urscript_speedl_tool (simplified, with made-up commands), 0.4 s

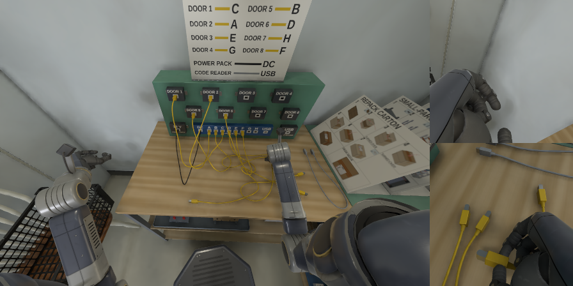R 279 598 414, -26 84 48, 94 33 -7, 1, tips 18 34 106, 18 57 109, 7 44 64, -10 41 57, -21 40 52. L -424 426 335, 17 52 83, 97 3 -22, 15, tips 17 -26 107, 17 -68 108, 7 -44 74, -10 -40 66, -21 -39 59. Base. Head -9 48. Camera 648, 0 74 67, 100 0 0

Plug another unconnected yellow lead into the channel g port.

right: speedl(in_tool([0.096, -0.120, 0.047, 1.13, -0.02, 0.60]), a=5)
right: rq_move(255)
right: set_thumb([0.000, 0.000, 0.000])
right: set_index([0.000, 0.000, 0.000])
right: set_middle([0.000, 0.004, -0.003])
right: set_ring([0.000, 0.002, -0.003])
right: set_little([0.000, 0.000, 0.000])
left: speedl(in_tool([0.000, 0.001, 0.001, 0.00, 0.00, 0.00]), a=5)
left: rq_move(215)
left: set_thumb([0.000, 0.000, 0.000])
left: set_index([0.000, 0.000, 0.000])
left: set_middle([0.000, 0.000, 0.000])
left: set_ring([0.000, 0.000, 0.000])
left: set_little([0.000, 0.000, 0.000])
set_base([0.000, 0.000, 0.000])
set_head([0.00, 0.00])
